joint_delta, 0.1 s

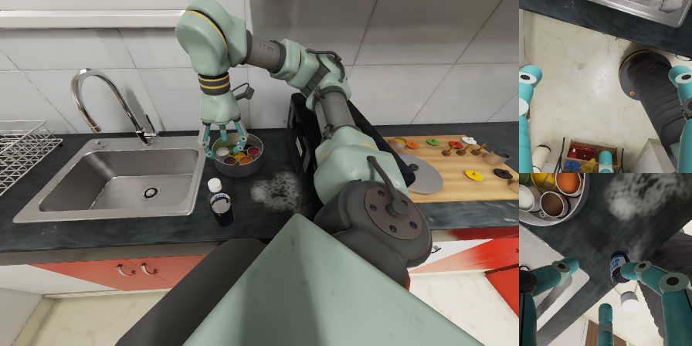R joints 99 56 -71 121 -126 141 48, 388 -270 249, 1 0 -100, -84 55 -1, 59, tips 0 -42 147, 24 14 147, -37 22 147. L joints 135 23 -113 63 -102 135 -103, 521 192 436, 0 0 -100, 0 -100 0, 142, tips 0 82 147, 71 -41 147, -71 -41 147. Torso joints 354. Base. Head -48 48. Camera 78 -59 547, 45 -50 -74, -74 -67 0

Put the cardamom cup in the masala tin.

R519489517515517526532501t500500500i500501500m500499500 L500500500500500500500500 B500500500
